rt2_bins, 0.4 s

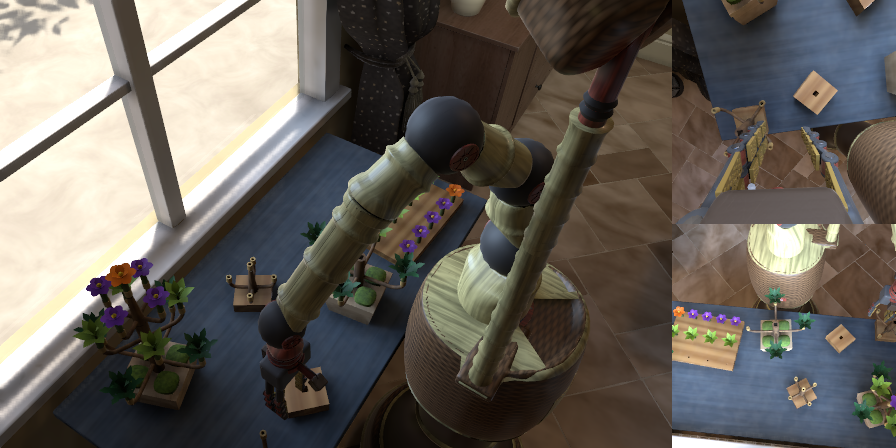R 278 427 242, 0 -1 -100, -5 -100 1, 56. Base. Camera -83 839 1390, 36 -56 -75, -82 -56 3

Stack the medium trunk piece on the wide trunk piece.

0 113 188 91 128 128 144 147 128 128 128
